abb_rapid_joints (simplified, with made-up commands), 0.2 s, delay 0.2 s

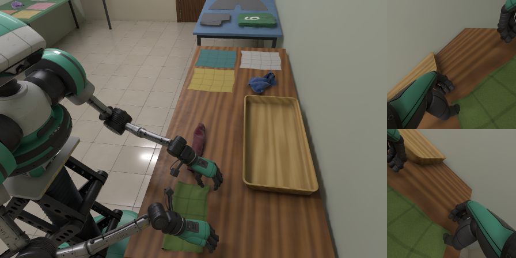R joints 33 24 -39 86 15 -57 31, 590 -126 817, 11 1 -99, 98 13 11, 37, tips 15 21 124, 21 73 125, 4 73 125, -12 74 122, -28 75 109. L joints 28 13 -30 85 5 -61 26, 587 98 816, 10 -1 -99, -99 10 -10, 37, tips 15 -21 124, 21 -73 125, 4 -73 125, -12 -73 122, -28 -75 109. Torso joints 299. Base. Camera 654 -532 1680, -14 74 -66, 99 15 -3
T_ROB_R: MoveAbsJ [32.8,24.0,-38.8,86.1,15.0,-57.0,30.6], v10, fine, tool0;
T_ROB_R: g_MoveTo 37.3;
T_ROB_R: Set_thumb [14.6,20.8,124.1];
T_ROB_R: Set_index [20.9,73.1,125.3];
T_ROB_R: Set_middle [4.1,73.0,125.0];
T_ROB_R: Set_ring [-12.5,73.7,121.7];
T_ROB_R: Set_little [-27.6,75.4,109.5];
T_ROB_L: MoveAbsJ [28.5,13.0,-30.5,85.2,5.2,-61.0,26.2], v10, fine, tool0;
T_ROB_L: g_MoveTo 36.5;
T_ROB_L: Set_thumb [14.7,-21.1,124.4];
T_ROB_L: Set_index [21.2,-72.7,125.2];
T_ROB_L: Set_middle [4.1,-72.6,125.2];
T_ROB_L: Set_ring [-12.4,-73.4,122.0];
T_ROB_L: Set_little [-27.6,-75.2,109.3];
Set_torso [299.2];
Set_base [0.0,0.0,0.0];

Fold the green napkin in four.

T_ROB_R: MoveAbsJ [32.7,29.5,-39.0,89.9,26.4,-54.0,20.1], v150, fine, tool0;
T_ROB_R: g_MoveTo 42.5;
T_ROB_R: Set_thumb [15.2,17.4,124.0];
T_ROB_R: Set_index [20.9,75.1,125.3];
T_ROB_R: Set_middle [4.1,76.0,125.1];
T_ROB_R: Set_ring [-12.5,76.6,121.7];
T_ROB_R: Set_little [-27.6,78.4,109.5];
T_ROB_L: MoveAbsJ [26.7,16.5,-30.1,91.7,7.4,-63.7,26.2], v150, fine, tool0;
T_ROB_L: g_MoveTo 40.5;
T_ROB_L: Set_thumb [14.7,-19.1,124.4];
T_ROB_L: Set_index [21.2,-74.7,125.2];
T_ROB_L: Set_middle [4.1,-74.6,125.2];
T_ROB_L: Set_ring [-12.4,-75.4,122.1];
T_ROB_L: Set_little [-27.6,-77.2,109.3];
Set_torso [300.4];
Set_base [0.0,-0.1,0.0];
